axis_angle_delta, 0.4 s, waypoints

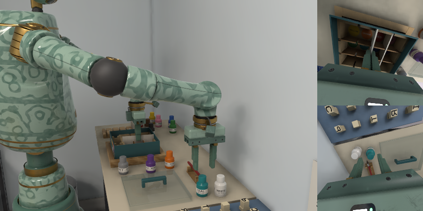R 517 -415 906, -1 0 -100, -100 0 1, 42. L 390 -23 871, 0 0 -100, 0 -100 0, 2. Base. Camera 181 -1192 1299, 24 94 -24, 97 -25 -2

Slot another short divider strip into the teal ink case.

right position: 0.1 0.0 0.1; rotation: 0.57 -0.82 -0.01 0.9
left position: -0.2 0.0 -0.1; rotation: 0.09 -0.84 -0.54 0.6; gripper: 0.0
base: 0.0 0.0 0.0
